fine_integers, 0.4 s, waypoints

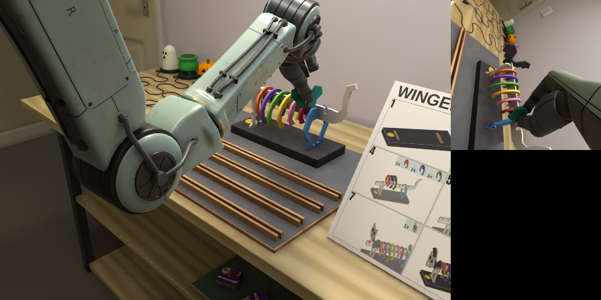R 606 312 172, 49 6 -87, 27 94 22, 0, tips 18 46 148, 23 63 151, 8 54 76, -13 51 67. Base. Camera 108 -402 464, 36 82 -44, 91 -41 -1
60649,31212,17187,4455,26023,2037,0,1795,4581,14824,2291,6297,15053,819,5398,7611,-1347,5139,6695,0,0,0

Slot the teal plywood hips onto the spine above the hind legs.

64066,31115,18150,504,26621,3084,0,2625,7886,13322,2867,2898,13308,822,5325,7673,-1344,5101,6764,13,0,-6
